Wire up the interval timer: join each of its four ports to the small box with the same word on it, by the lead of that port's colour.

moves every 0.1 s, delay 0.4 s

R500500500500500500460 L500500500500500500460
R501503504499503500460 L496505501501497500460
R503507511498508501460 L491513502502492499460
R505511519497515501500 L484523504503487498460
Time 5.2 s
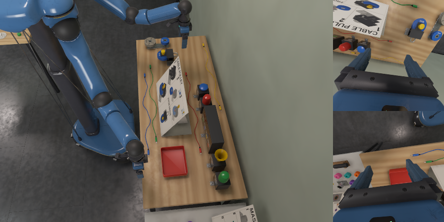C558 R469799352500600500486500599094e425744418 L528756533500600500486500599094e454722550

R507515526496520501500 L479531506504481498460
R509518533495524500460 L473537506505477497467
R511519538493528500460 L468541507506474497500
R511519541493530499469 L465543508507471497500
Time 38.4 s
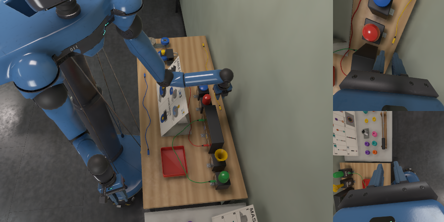C558 R456766304527590465405519475030e399758376 L585801463506600502598494521023e502750463

L504528507491500494500
L502521501496499497500
L501511499
hold
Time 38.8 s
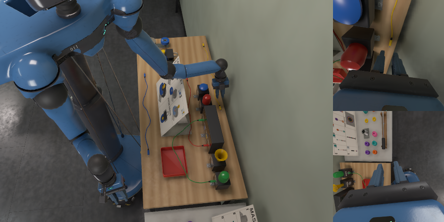C558 R456765305527590465405519475030e399758376 L589818474514594468599488510023e505747473

hold
hold
hold
hold
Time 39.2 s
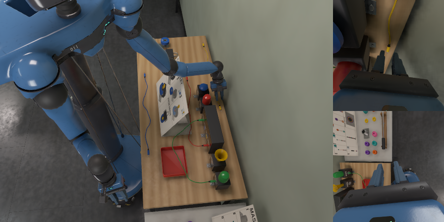C558 R456765304527590465405519475030e399758376 L590826475518591462598485511023e507746474

hold
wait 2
L500500499
hold
hold
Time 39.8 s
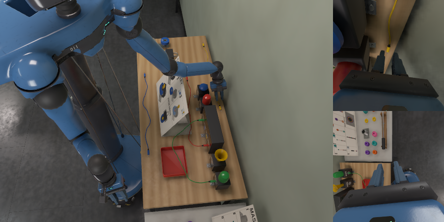C558 R456765304527590465405519475030e399758376 L590826475518591463598485511023e507746474

L500499500
hold
L500501499500500500497
L502506497
L503512493500501499500
L504518491
L505521490
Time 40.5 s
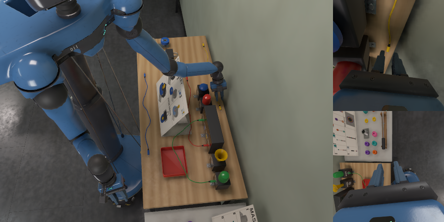C558 R456765304527590465405519475030e399758376 L590826474518591463598485511023e507746474

L505519491
L504516493
L503512495
L502508497
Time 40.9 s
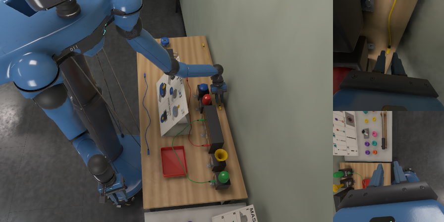C558 R456765304527590465405519475030e399758376 L591832471519591462598484511020e512743474

hold
hold
L500501499
L500501499500501500480
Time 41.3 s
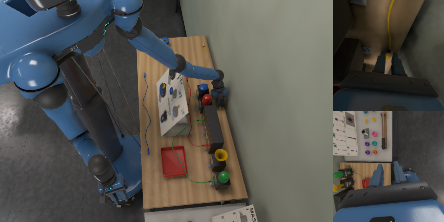C558 R456765304527590465405519475030e399758376 L593839468519591462598484511021e520738475

hold
hold
hold
L500500500
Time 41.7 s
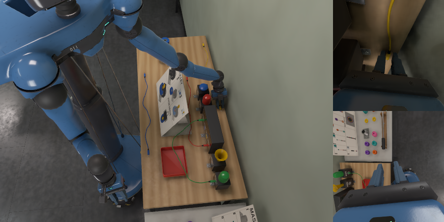C558 R456765304527590465405519475030e399758376 L593839468519591463598484510020e521737475

hold
hold
hold
L499491504
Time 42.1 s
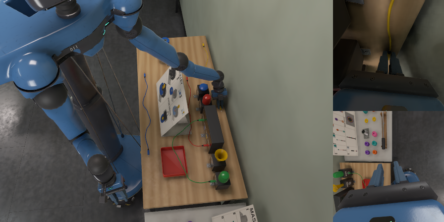C558 R456766304527590465405519475030e399758376 L593839468518591462598484510010e521737475

L497480509
L494469513
L490461516499500501500
L481457520496499508500
L472457523494497517500
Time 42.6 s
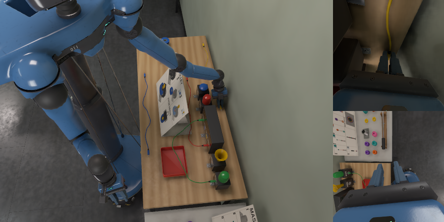C558 R456766304527590465405519475030e399758376 L593835470518591463598484510010e515742474

L467461528494495521500
L465465533496491521500
L465472538503485514500
L465479540510480506500
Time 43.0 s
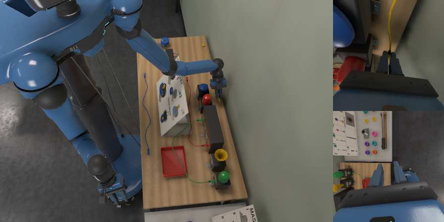C558 R456765304527590465405519475030e399758376 L585817478509591459599496513010e506746476

L465482536515477500500
L466480530517475495500
L465477518517473493500
L465476505514473493500
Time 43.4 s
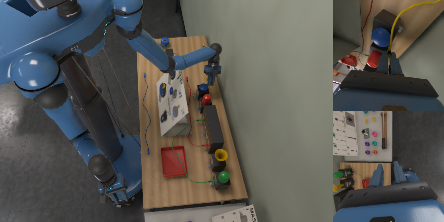C558 R457765305527590465405519475030e399758376 L570805495500593463593514534010e499749479

L474485479505478500500
L487496454496484507500
L499502442493490510500
L506503439493494509500
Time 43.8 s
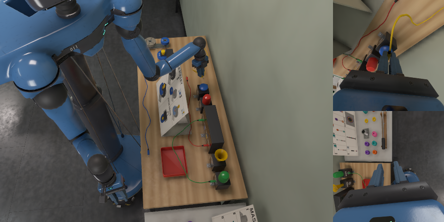C558 R456765304527590465405519475030e399758376 L553794502519598491569493572010e478757469

L508500438495496505500
L507496438497497502500
L504493438498497499500
L502491438498496498500
